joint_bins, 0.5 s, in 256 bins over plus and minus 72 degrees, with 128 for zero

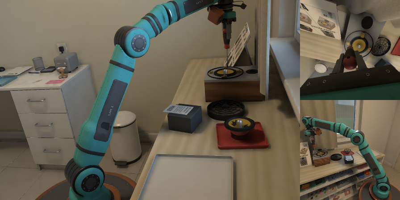R joints -50 28 53 0 99 -161, 611 660 294, 0 0 -100, 52 -85 0, 31. Camera 740 -870 641, -33 86 -39, 94 30 -13

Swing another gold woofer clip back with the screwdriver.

128 128 129 128 128 128 50
